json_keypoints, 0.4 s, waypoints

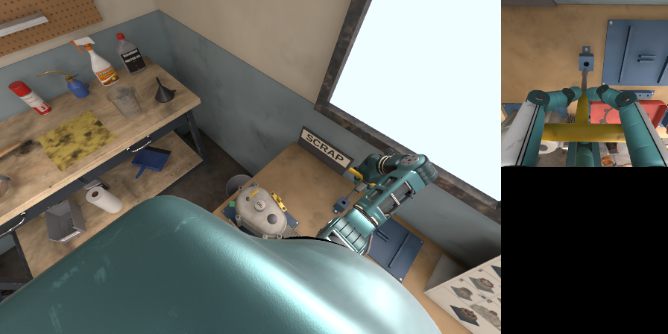R 593 7 213, -1 0 -100, -48 -88 0, 7, tips 0 -13 150, 9 5 149, -11 6 150. Base. Camera 82 49 888, 36 37 -86, 72 -69 0
{"arm": {"points": [593.3, 7.0, 332.8, 599.2, 19.1, 212.8, 586.1, -4.6, 212.8], "thumb": [0.0, -13.0, 150.3], "index": [8.8, 5.1, 149.2], "middle": [-10.6, 6.1, 149.8]}, "base": [0.0, 0.0, 0.000]}

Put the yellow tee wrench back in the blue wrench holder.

{"arm": {"points": [590.2, 6.9, 335.2, 601.4, 28.2, 215.2, 578.2, -13.9, 215.2], "thumb": [0.0, 15.9, 129.5], "index": [-21.2, -12.9, 122.6], "middle": [22.4, -15.9, 118.8]}, "base": [17.0, 0.0, 0.000]}
